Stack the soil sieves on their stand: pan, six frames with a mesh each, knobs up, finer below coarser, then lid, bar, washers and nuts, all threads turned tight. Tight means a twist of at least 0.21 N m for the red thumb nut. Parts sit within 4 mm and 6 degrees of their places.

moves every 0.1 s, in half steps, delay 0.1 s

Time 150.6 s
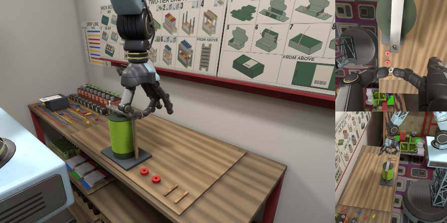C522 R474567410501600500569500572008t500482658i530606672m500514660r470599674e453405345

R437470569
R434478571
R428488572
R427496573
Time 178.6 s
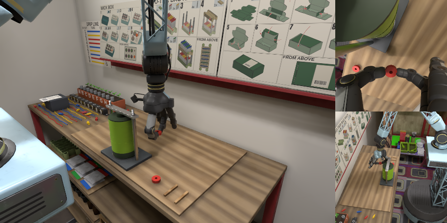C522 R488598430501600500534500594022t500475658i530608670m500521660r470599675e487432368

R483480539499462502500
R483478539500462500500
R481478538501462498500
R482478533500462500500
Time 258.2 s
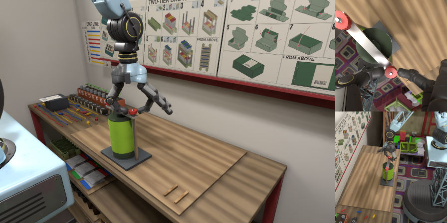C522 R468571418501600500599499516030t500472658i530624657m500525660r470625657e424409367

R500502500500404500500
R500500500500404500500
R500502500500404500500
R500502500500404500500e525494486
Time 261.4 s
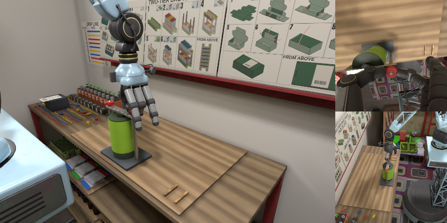C522 R468571418500600500549500413020t500477657i530599675m500521659r470596676e413412372

R502502501500598500500e446520521
R502502501500598500500
R502502501500598500500
R502502501500598500500
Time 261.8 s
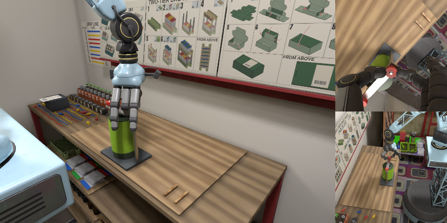C522 R468571418500600500477500403021t500477657i530598675m500521659r470594676e403416378

R502502501498598499500
R502502501498590499500
R502502501500556500500
hold
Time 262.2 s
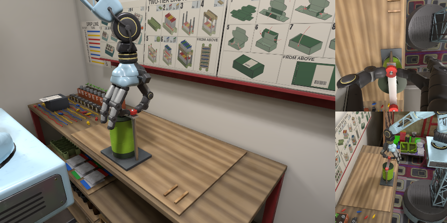C522 R468571418500600500420500440020t500477657i530598675m500521659r470594676e391423384

R502502501500502500500
hold
hold
R502502501500496500500t500508496i500499500m500486493
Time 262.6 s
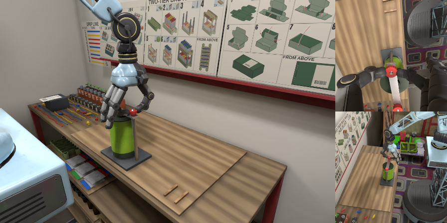C522 R468571418500600500418500443020t500477657i530598675m500521659r470594676e390424384

R502502501500494500500t500503499m500495498
R502502501500492500500t500499500i500501500m500499500
R500502500500488500500i500501500m500499500
R500502500500478500500t500499500m500499500
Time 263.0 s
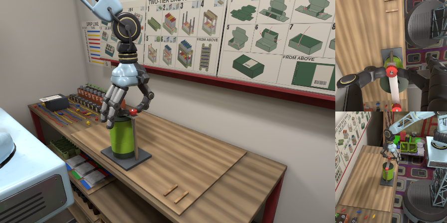C522 R468571418500600501420501440023t500476658i530598675m500523660r470594676e391424384

R501504498499462502500t500499500m500500499
R501504498497436500500t500497500i500503498m500502500r500504498
R501502498500414500500t500496500m500503500
R500502500500404500500
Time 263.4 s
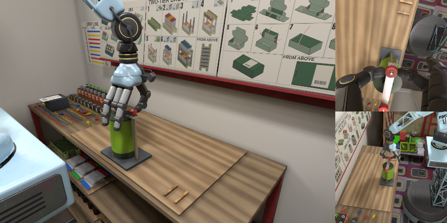C522 R468571418500600500448500415027t500474658i530599675m500524660r470596675e395421382

R503502500500400500500m500502499
R502502501500398500500i500507496m500500499r500508496
R500502500500398500500t500501500i500515491r500513493e542476471
R498502499500400500500t500501500i500516489m500500501r500519488
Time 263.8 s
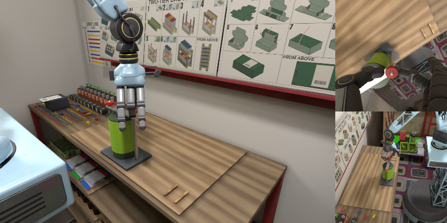C522 R468571418500600500522500402031t500472658i530605672m500526659r470601672e407415376

R498502499500400500500i500513490r500514491
R500500500502398501500i500505495r500510493
R501500498502398501500r500507495
R501502498500400500500r500506495
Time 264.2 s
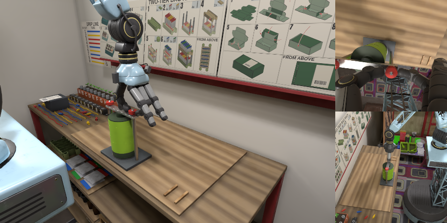C522 R468571418500600500584500446030t500472657i530615665m500526660r470618662e416411371

R500504500500402500500r500505496
R500502500500404500500
R501500498500404500500
R500502500500404500500i500506495e525492486
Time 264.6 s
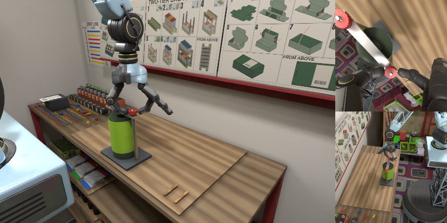C522 R468571418500600500598500518030t500472657i530615665m500526660r470624657e425409366

R500502500499404502500
R500502500499404502500
R501502498500404500500i500505496
R501502498500404500500i500505496
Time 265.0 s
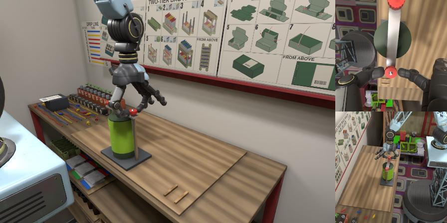C522 R468571418500600500561500579030t500472657i530617664m500526660r470624657e431408364

R500502500500404500500i500505496
R502502501500404500500i500505495
R501502498500424500500i500504496
R500502500500462500500i500504496
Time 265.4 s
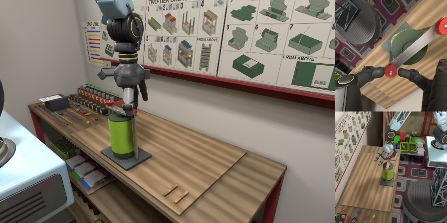C522 R468571418500600500493500600030t500472657i530621660m500526660r470624657e437407361

hold
R500502500
hold
Rt500503501i500504497m500497500
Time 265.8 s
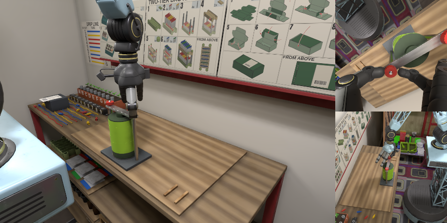C522 R468571418500600500484500599030t500472657i530621660m500526660r470624657e439407360

R500502500500506500500t500504501m500495500
R500502500500512500500t500504500m500495500
R500502500500520500500t500499500m500495500
R500502500500540500500t500500499m500497499
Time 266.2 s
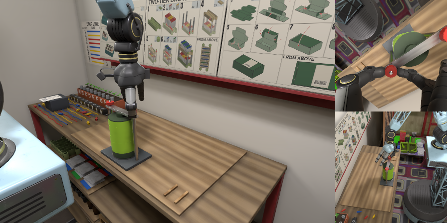C522 R468571418500600500490500600025t500475658i530624657m500523661r470624657e439407360

R500504500500568500500t500505497i500496504m500490495r500495504
R500502500500590500500t500510495i500493506m500484491r500493506
R498502499500598500500t500511494i500493506m500483490r500492506e464502509
R498502499500598500500t500512495i500492506m500482491r500492506
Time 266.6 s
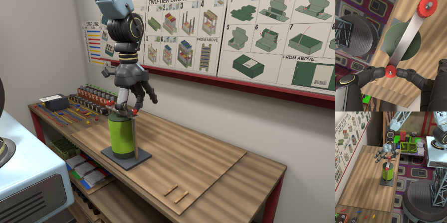C522 R468571418500600500544500590021t500475657i530620661m500520659r470620661e435407362

R498500499500598500500i500492506r500492506
R500500500500598500500i500492506r500492505
R499500502501598498500i500492505r500492505
R499500502501598498500i500492505r500492505
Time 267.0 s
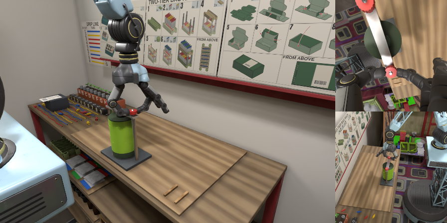C522 R468571418500600500593500536021t500476657i530611668m500520660r470610668e428408365

R499502502500598500500i500493504r500492505e461504514
R499502502500598500500i500493504r500492505
R500500503500598500500i500494503r500491504
R500500503500598500500
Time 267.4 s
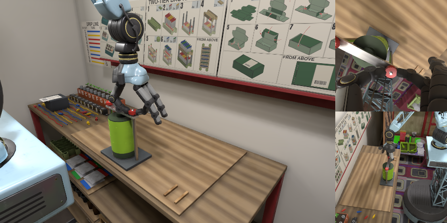C522 R468571418500600500593500462021t500476657i530602673m500521660r470601674e421410369

R500502503500596500500i500496502m500481490r500495502
R500502503500596500500i500496502e451514517
R502502501500598500500
R500502503498598499500
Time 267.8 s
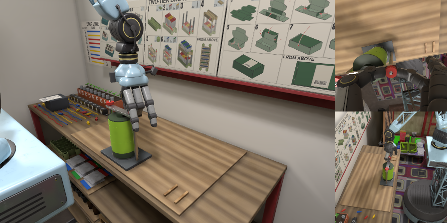C522 R468572418500600500543500410021t500476658i530597675m500521660r470594676e412412373

R502502501500598500500
R502500501500598500500
R502502501500598500500
R502502501500598500500
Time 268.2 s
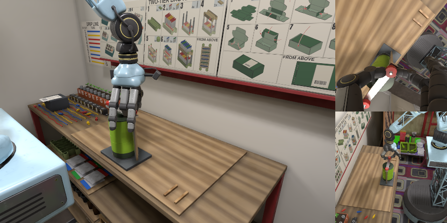C522 R467571418500600500470500405021t500477658i530596676m500521660r470594676e402417378

R502500501500598500500
R502502501498578499500
R502502501498540499500
R502500501500510500500
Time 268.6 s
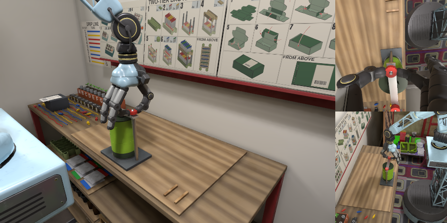C522 R467572418500600500419500441021t500476658i530596676m500520660r470594676e391423384

hold
hold
R503502500500496500500t500506497i500499500m500489495
R503502500500494500500t500501500i500499500m500499500
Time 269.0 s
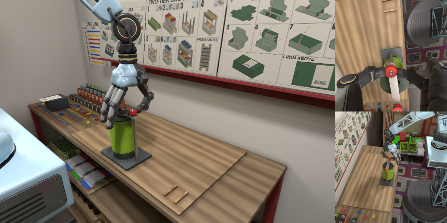C522 R467572418500600500418500442021t500476658i530596676m500521660r470594676e391424384

R502500501500492500500t500499500i500501500m500500501
R500502500500488500500i500501500m500500499
R501502498500478500500t500499499m500500499e505494496
R501502498500464500500t500499499
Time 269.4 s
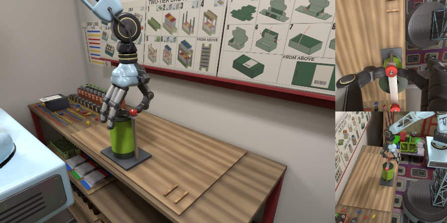C522 R468571418500600500423500436024t500475658i530597676m500523661r470594676e392423383

R500504500500438500500t500496500m500502500
R501502498500414500500t500495500m500503499
R503502500500404500500
R500502500500400500500t500499500
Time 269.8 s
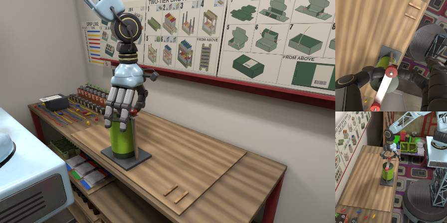C522 R468571418500600500465500406030t500472657i530596676m500525660r470594676e398419381

R500502500500398500500i500512494r500513494
R501500498500398500500t500501500i500517490r500517491
R501500498500400500500i500515491r500517490
R500502500500400500500i500510493r500516489
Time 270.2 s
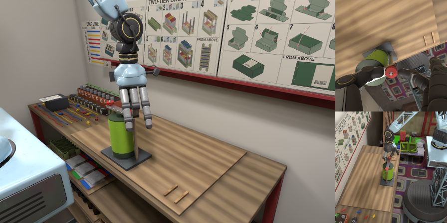C522 R468571418500600500540500408032t500471657i530609669m500526660r470607670e409413375

R500502500500400500500i500510492r500514490
R500502500500398500500i500510492r500511492
R500502500500400500500i500509492
R500502500500402500500i500508493r500502498
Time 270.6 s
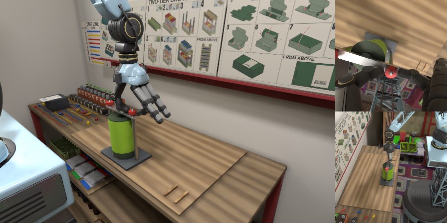C522 R468571418500600500593500463031t500471657i530619662m500526660r470623658e419410370

R500502500500404500500
R501502498500404500500e527492479
R501502498499404502500r500503497
R498502499499404502500
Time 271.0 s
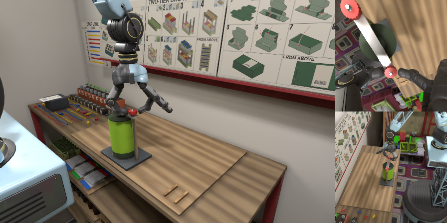C522 R468572418501600500594499535031t500471657i530624658m500526660r470622659e426408366

R500502500500404500500
R500500500500404500500
R500502500500404500500
R501502498500404500500r500504496
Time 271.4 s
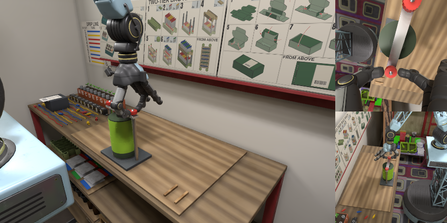C522 R468571418501600500545500589031t500471657i530624658m500526660r470622659e433407363

R501502498499404502500
R500502500499422502500
R500502500500462500500
R500502500
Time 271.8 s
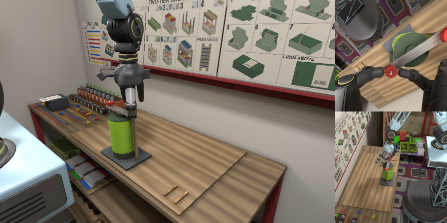C522 R468571418500600500484500599031t500471657i530624658m500526660r470622659e439407360

R500502500500500500500
hold
hold
R498502499500504500500t500503501i500501499m500497501r500503498
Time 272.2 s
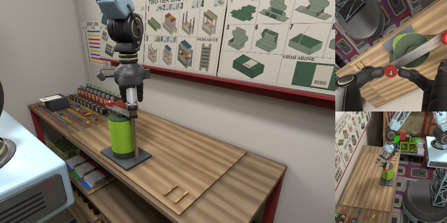C522 R468571418500600500483500599031t500471657i530624658m500526660r470622659e439407360

R500502500500510500500t500505501m500496501
R500502500502518501500m500495500
R500502500502530501500t500499500m500495500
R500502500500556500500t500499499m500499499e477500506
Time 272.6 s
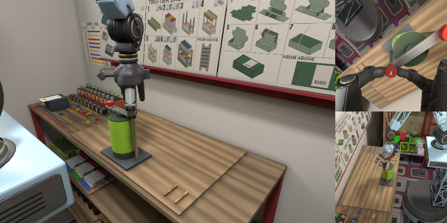C522 R468571418500600500494500600025t500474659i530623658m500523660r470624657e439407360

R500502500500582500500t500504497i500499500m500492496r500497503
R498502499500594500500t500509495i500496503m500485492r500493506
R501502498500596500500t500513494i500493506m500480489r500493506
R500502500500596500500i500493505m500481490r500492506
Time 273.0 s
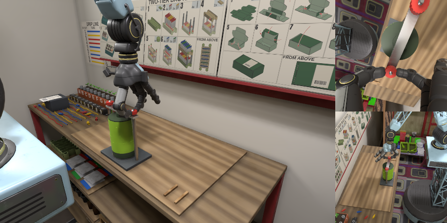C522 R468572418500600500553500585022t500475657i530617664m500520659r470620661e434407362

R500500500500596500500t500512495i500495504m500480490r500492506
R500500500500596500500i500495503r500492506
R500502500500596500500i500494504r500492505e462504512
R500502500500596500500t500512494r500492505
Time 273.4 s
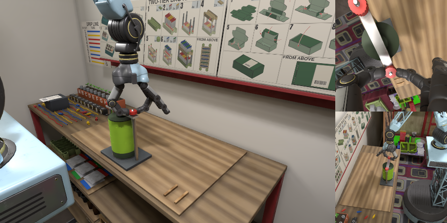C522 R468572418500600500596500528021t500476657i530610669m500520659r470611668e428408366

R500502500500594500500i500494504r500492505
R500500500500594500500r500492505
R499500502500596500500
R499502502500596500500i500499500r500496502
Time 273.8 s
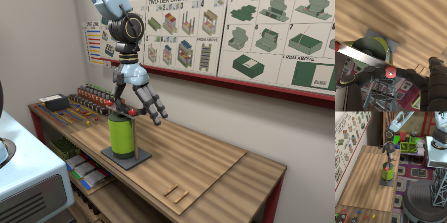C522 R468572418500600500590500457021t500476657i530604673m500520659r470602673e420410369

R499502502500592500500
R499500502498568499500
R499500502498542499500i500497501r500498501e471506509
R500502503500520500500i500496502
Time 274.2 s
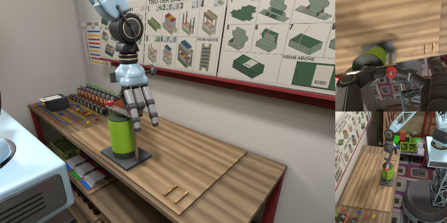C522 R468572418500600500550500414021t500476657i530603673m500520660r470599675e413412373

Ri500495502r500498501
Ri500495502
hold
R500500500500504500500i500497501r500499500
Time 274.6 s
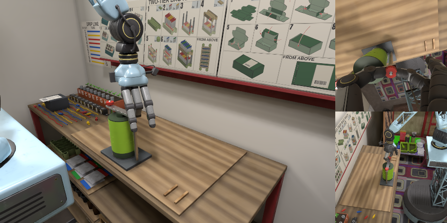C522 R468572418500600500545500411021t500476657i530597675m500520660r470597676e411413374

R500500500500536500500
R499502502500570500500
R499502502500586500500r500498500
R500502503500586500500
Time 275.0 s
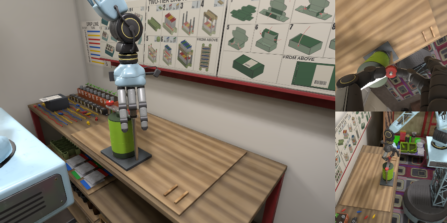C522 R468572418500600500511500401021t500476657i530595676m500520660r470596676e408414375

R502502501500566500500e460518516
R502500501500540500500
R502502501500520500500
hold
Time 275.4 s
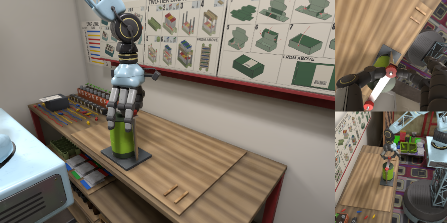C522 R468572418500600500469500405021t500476657i530595676m500520660r470594676e400418379

hold
R502502501500526500500
R502502501500554500500
R499502502500566500500
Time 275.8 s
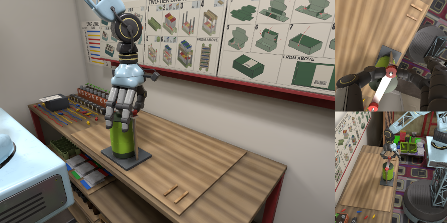C522 R468572418500600500455500411021t500476657i530595676m500520660r470594676e399419380

R502502501500564500500
R502502501500552500500
R502502501500538500500
R502502501500522500500
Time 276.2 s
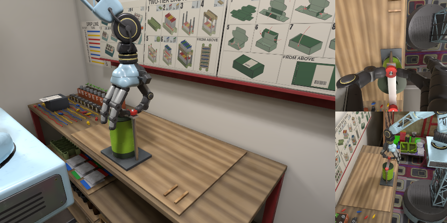C522 R468572418500600500422500437021t500476657i530595676m500521660r470594676e392423384

hold
hold
R502502501500500500500t500509496m500484492
R502502501500498500500t500503499m500494498
R502502501500494500500t500499500m500499500
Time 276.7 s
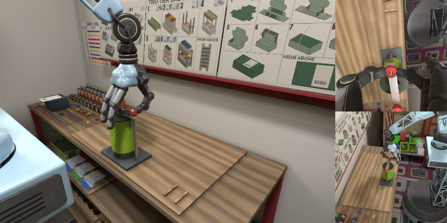C522 R468572418500600500419500441021t500476657i530595676m500521660r470594676e391424384

R500502500500490500500m500499500
R500502500500480500500t500499500m500500499
R500502500500466500500t500499499m500500499
R500504500500442500500t500497499i500504498m500503499r500504498
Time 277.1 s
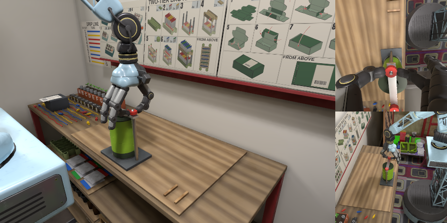C522 R468571418500600500425500434025t500475658i530595676m500523661r470594676e392423383

R503502500500422500500t500496500m500503500
R501502498500414500500t500497500m500503500
R501502498500414500500t500499500i500508496r500508496
R500502500500414500500i500509495r500509495
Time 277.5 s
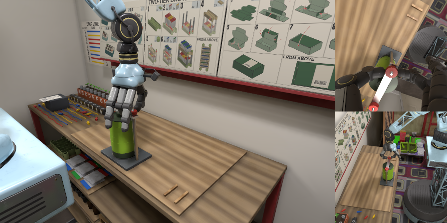C522 R468572418500600500468500405031t500472657i530598674m500526660r470597674e401418379

R500502500500414500500i500514492m500499500r500516491
R500502500500414500500t500501501i500514491m500499500r500516490e532482479
R500502500500420500500i500513491
R500502500500450500500i500511492r500510493
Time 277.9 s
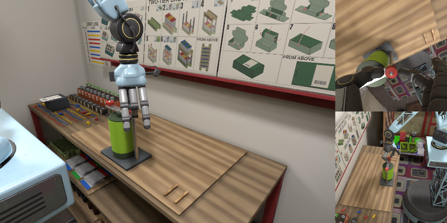C522 R468572418500600500533500406031t500472657i530612667m500526660r470613666e409414375

R501500498500482500500i500508494r500507494
Ri500505496r500505496
Ri500502498
R500504500t500502500m500498500r500503497
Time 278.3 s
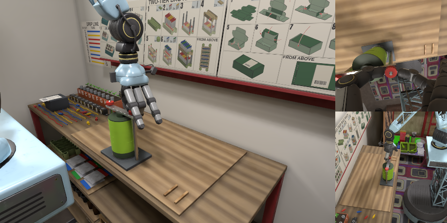C522 R468571418500600500554500416030t500472658i530623658m500526660r470621660e412412373

R498504499500506500500t500505500i500501499m500495500
R498502499500510500500
R498502499500516500500t500499500m500499500
R501504498500524500500t500503497i500497502m500492496r500502498
